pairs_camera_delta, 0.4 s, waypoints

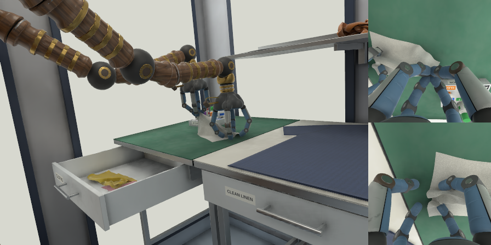R 202 49 1146, 13 98 12, 29 -16 95, 64, tips 0 -44 176, 40 0 174, 0 39 174, -39 0 175. L 68 -45 1298, 18 97 15, -97 15 21, 4, tips 0 13 174, 11 4 174, -2 -10 174, -11 0 174. Base. Camera 1083, -11 -98 -17

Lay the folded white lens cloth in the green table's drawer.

R: position x=-2 y=-1 z=+3 rotation rx=-0.1 ry=+0.0 rz=-0.1 grip=+13 thumb thumb_x=+0 thumb_y=-4 thumb_z=+3 index index_x=+8 index_y=+0 index_z=+5 middle middle_x=+0 middle_y=+8 middle_z=+5 ring ring_x=-9 ring_y=+0 ring_z=+5 | L: position x=+0 y=+0 z=+0 grip=-4 thumb thumb_x=+0 thumb_y=-13 thumb_z=-9 index index_x=-24 index_y=-3 index_z=-17 middle middle_x=+2 middle_y=+23 middle_z=-16 ring ring_x=+23 ring_y=+0 ring_z=-16 | base forward=+0 left=+0 turn_left=+0.0
